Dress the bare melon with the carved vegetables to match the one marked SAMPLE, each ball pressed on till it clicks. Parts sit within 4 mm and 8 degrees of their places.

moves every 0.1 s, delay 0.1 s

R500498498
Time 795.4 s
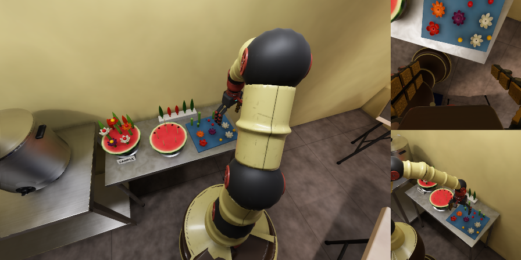C553 R544667401500600499580501560132e534536318

R499498499
R498497501500500500460
R495499505500501500460
R491503510500502500460
R483512519500505500460
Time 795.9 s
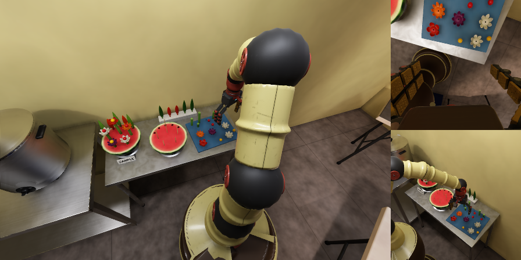C553 R542668404500600499581501559120e533537321

R475519530501508500460
R470525536501510500460
R469526537501510500460
R470526536501511500460
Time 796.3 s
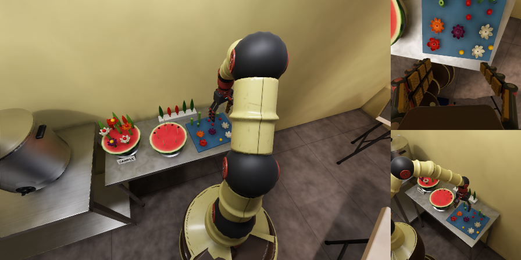C553 R532677417500600499587500549088e529546336

R470525536502511501460
R470524536502510501460
R471522536502510500465
R475517530501508500500
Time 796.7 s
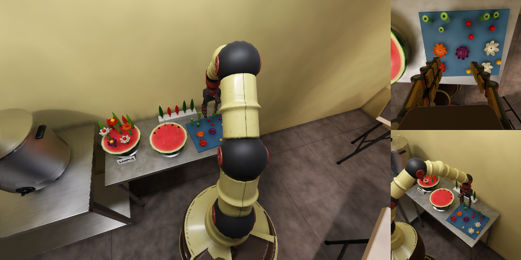C553 R519688433500600499594500535052e524558350

R482510521501504501500
R490504511502502501500
R496500504
hold
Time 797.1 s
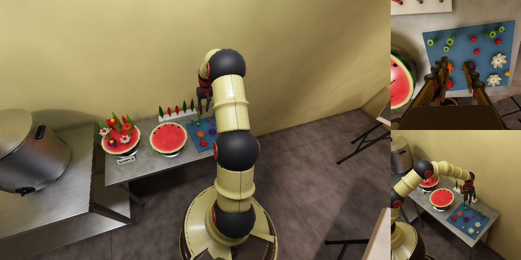C553 R513693440500600500596500529030e522563354

hold
hold
hold
hold
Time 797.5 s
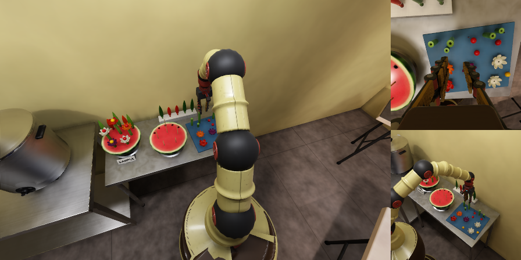C553 R513693441500600500596500529030e521563355

R500497498
R500496497
hold
hold
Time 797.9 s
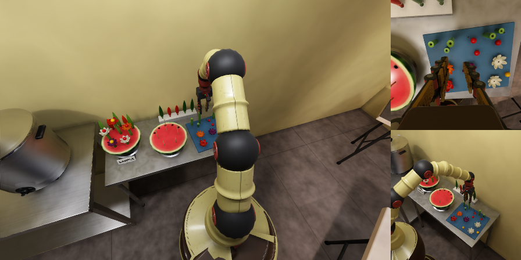C553 R513692441500600500596500529030e521563354

hold
R496500504
R491503511
R487510517
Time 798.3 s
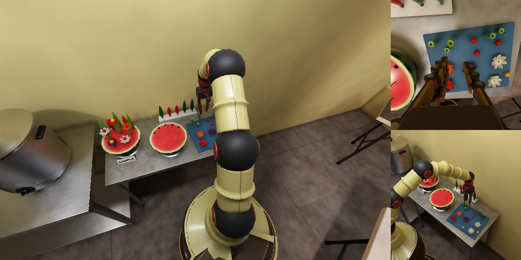C553 R512693443500600500596500529030e520565357

R486517519
R490524513
R495528505
R499526499
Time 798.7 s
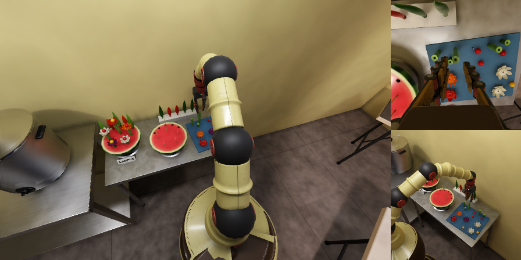C553 R507702449500600499596500529030e518574363

R500520498
R500514498
R500511498
R500505499
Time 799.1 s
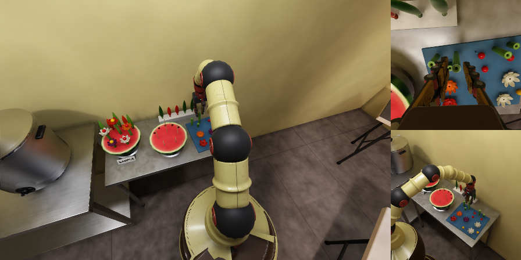C553 R507711449500600500596500529030e518579365

hold
hold
R500498498500500500470
hold
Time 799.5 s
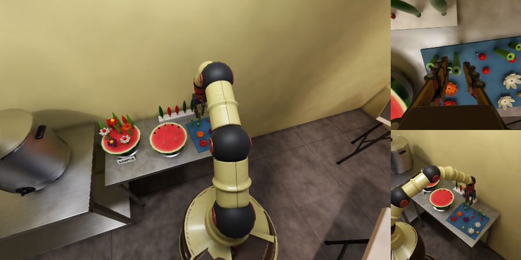C553 R507712449500600500596500529030e518579366

hold
hold
hold
hold
hold
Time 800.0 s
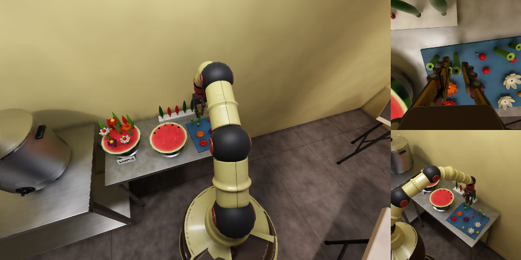C553 R507712449500600500596500529017e518579366

hold
hold
hold
hold
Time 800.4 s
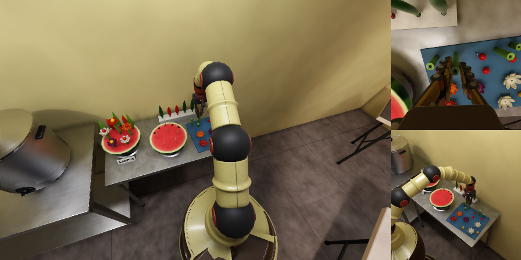C553 R507712449500600500596500529015e518579366

hold
R500496498
R500493498
R500485499
